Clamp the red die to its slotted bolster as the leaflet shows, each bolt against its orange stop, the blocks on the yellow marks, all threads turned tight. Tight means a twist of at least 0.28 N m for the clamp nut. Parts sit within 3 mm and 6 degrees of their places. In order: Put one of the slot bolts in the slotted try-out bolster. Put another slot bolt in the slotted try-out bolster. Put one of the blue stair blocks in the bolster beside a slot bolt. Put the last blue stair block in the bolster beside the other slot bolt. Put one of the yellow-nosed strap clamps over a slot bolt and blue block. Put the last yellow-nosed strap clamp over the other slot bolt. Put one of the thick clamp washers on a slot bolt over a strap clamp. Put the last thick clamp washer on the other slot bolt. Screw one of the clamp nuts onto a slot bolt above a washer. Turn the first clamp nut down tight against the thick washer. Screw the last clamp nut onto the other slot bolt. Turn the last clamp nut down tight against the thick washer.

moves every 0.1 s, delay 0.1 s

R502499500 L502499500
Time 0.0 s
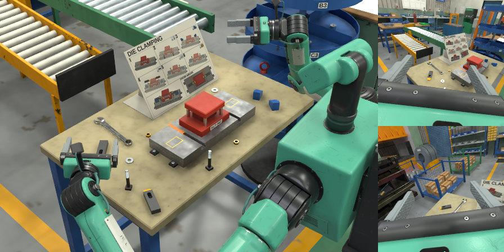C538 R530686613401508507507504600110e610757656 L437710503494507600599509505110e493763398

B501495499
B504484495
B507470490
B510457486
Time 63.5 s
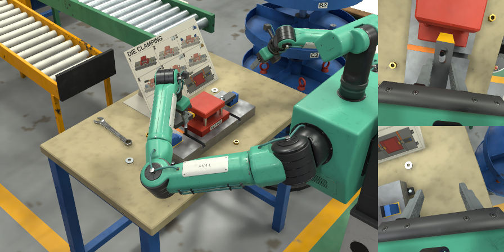C538 R572775709463582542575500566070e685740691 L493781618521595521574498433032e480760519

L500503498501500500500
L501503498
L501503499
L500501499
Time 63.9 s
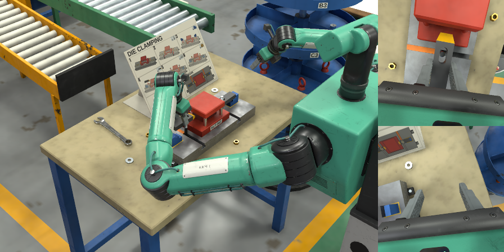C538 R572775709463582542575500566070e685740691 L493783618521595522574499433032e480761518

L500500499
hold
hold
hold
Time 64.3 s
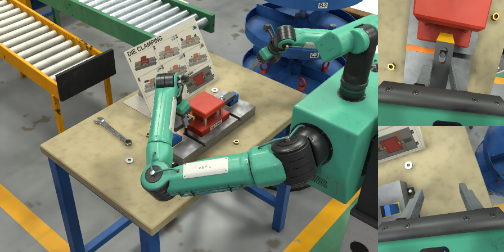C538 R572775709463582542575500566070e685740691 L493784618521595522574499433032e480761518

L501500498
L501504498
L500508498
L500511499
L500511499
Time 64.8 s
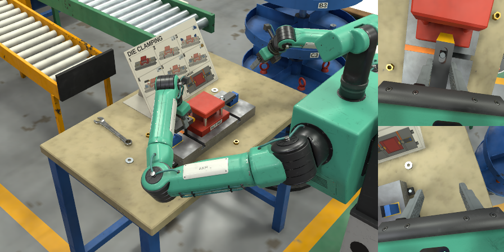C538 R572775709463582542575500566070e685740691 L493787618521595522574499433032e481763517

L500508499
L500504498
L501501498
hold
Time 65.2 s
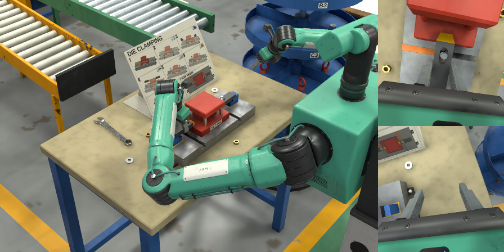C538 R572775709463582542575500566070e685740691 L493791618521595522574499433032e481764516

L500498499
hold
hold
R494502499 L500500499500500500516
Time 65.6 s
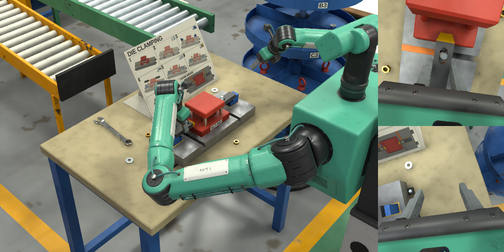C538 R572775709463582542575500566070e685740691 L493791618521595522574499433032e481764516

R486506500500499500485 L500499498
R473512501499497499500 L500496498
R462517503498496497500 L500491498500499501500
R455521503497494497500 L498483497500496501500
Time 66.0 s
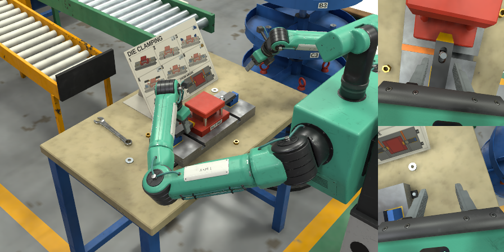C538 R561781710463584540572500569055e674744694 L493789618521595522575499433048e481763517

R452522503497493497500 L494476493500492502500
R452524503498493497500 L490475488500485504500
R453525503498493498500e451511499 L486478484500478505500
R457526503498494498500e456509497 L483483482502473506500
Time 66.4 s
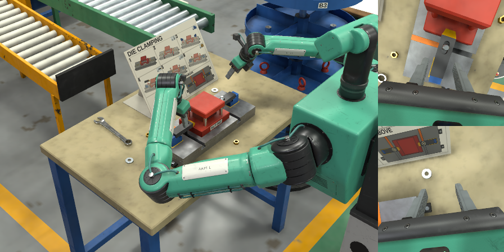C538 R540792712464588532565499576055e653750694 L488780614510596526587504452048e479759512

R464524504498495498500 L482487481503471506500
R475519503499496499500 L481489480504471505500
R486512502 L481490480505471505500
R494506501 L482492480507471505500
